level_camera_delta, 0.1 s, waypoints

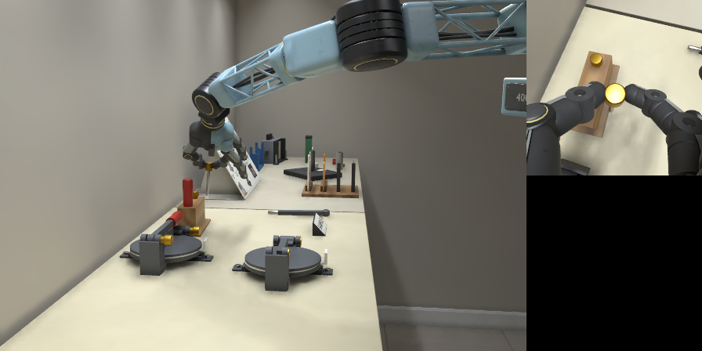R -148 250 1632, -12 69 71, 99 5 12, 16, tips 0 -20 175, 30 95 176, 0 19 177, -30 95 176. Camera 1345, 0 17 99, 100 0 0

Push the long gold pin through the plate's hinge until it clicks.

R638524411428577536485t500532484i500500500m500453471r500500500
